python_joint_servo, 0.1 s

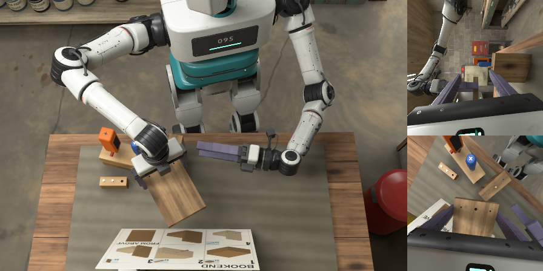R joints -46 139 54 90 -59 88 21, 481 -266 225, -1 0 -100, -28 96 0, 120. L joints 54 10 -47 73 128 -72 27, 431 -140 227, -39 -92 0, -15 7 -99, 85. Torso joints 384. Base. Camera 890 -201 1401, -39 6 -92, 22 97 -3
right.servo_j([-0.807, 2.420, 0.946, 1.568, -1.022, 1.530, 0.373])
right.gripper.move(0.120)
left.servo_j([0.938, 0.176, -0.822, 1.278, 2.232, -1.261, 0.474])
left.gripper.move(0.085)
torso.move(0.384)
base.move(0.000, 0.000, 0.000)

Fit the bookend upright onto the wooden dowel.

right.servo_j([-0.804, 2.408, 0.980, 1.583, -1.034, 1.547, 0.116])
right.gripper.move(0.100)
left.servo_j([0.940, 0.164, -0.792, 1.300, 2.213, -1.278, 0.357])
